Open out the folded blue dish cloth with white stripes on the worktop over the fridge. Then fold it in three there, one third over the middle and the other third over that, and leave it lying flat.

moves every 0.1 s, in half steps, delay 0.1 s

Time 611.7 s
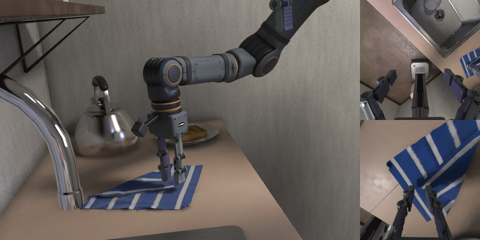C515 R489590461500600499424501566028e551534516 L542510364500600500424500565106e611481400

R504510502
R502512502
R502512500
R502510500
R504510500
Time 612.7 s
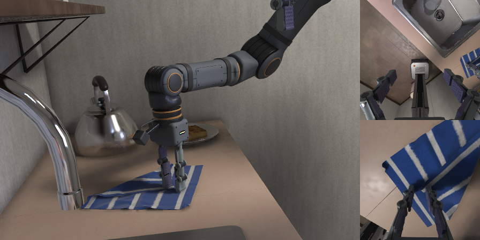C515 R489594461500600499424500565028e552535514 L543510364500600500424500565106e611481400

hold
hold
R504498502
hold
hold
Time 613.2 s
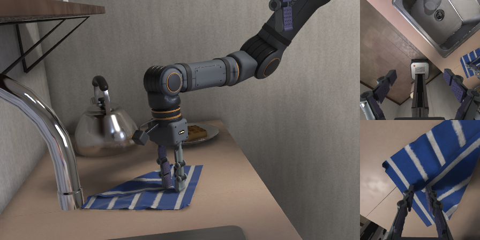C515 R489594461500600499424501566028e552535515 L542510364500600500424500565106e611481400

hold
R500500502500500500493
R498500504
R499500506500500500486
R497500506
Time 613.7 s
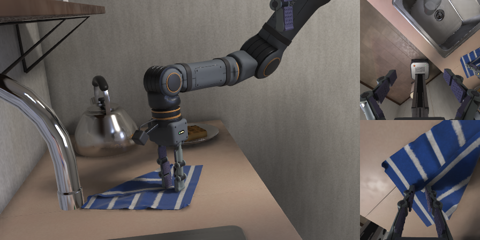C515 R489594462500600499424501565017e551535515 L543510364500600500424500565106e611481400

R497500506500502500482
R495498507
R497498506
R497496504
hold
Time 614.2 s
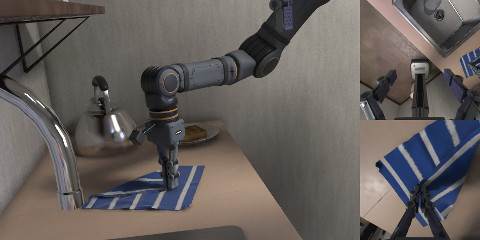C515 R487595463501600499425501566002e551534515 L542510364500600500424500565106e611481400

R500496502
R500494502
R500488504
R499478506
R495468509
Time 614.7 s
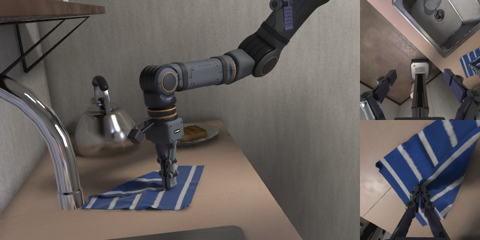C515 R487593464500600499425501566002e550534516 L542510364500600500424500565106e611481400

R495468509
R497478506
hold
hold
hold
